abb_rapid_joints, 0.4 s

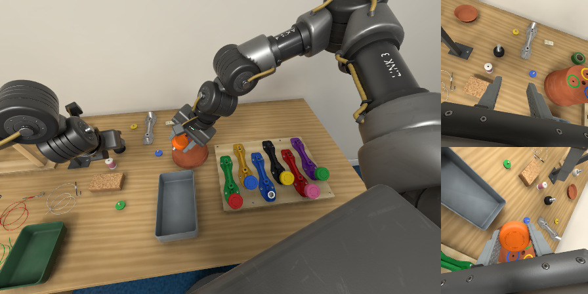R joints 109 32 -118 121 -37 -12 -135, 523 -92 192, 34 47 -82, 68 48 55, 47. L joints 90 21 -88 109 -80 -37 -19, 605 96 194, 63 -13 -76, -21 -98 0, 46. Torso joints 747. Base. Camera 115 -34 624, 59 -29 -76, -44 -90 0
T_ROB_R: MoveAbsJ [109.2,32.2,-117.6,120.5,-37.0,-12.3,-134.9], vmax, fine, tool0;
T_ROB_R: g_MoveTo 46.8;
T_ROB_L: MoveAbsJ [90.4,21.4,-88.4,108.7,-79.7,-37.5,-18.6], vmax, fine, tool0;
T_ROB_L: g_MoveTo 45.7;
Set_torso [746.7];
Set_base [0.0,0.0,0.0];

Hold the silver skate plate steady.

T_ROB_R: MoveAbsJ [109.1,32.1,-117.5,120.1,-36.9,-12.0,-135.1], vmax, fine, tool0;
T_ROB_R: g_MoveTo 35.7;
T_ROB_L: MoveAbsJ [90.3,21.5,-88.3,108.3,-79.4,-37.4,-19.1], vmax, fine, tool0;
Set_base [102.8,-3.3,-3.8];
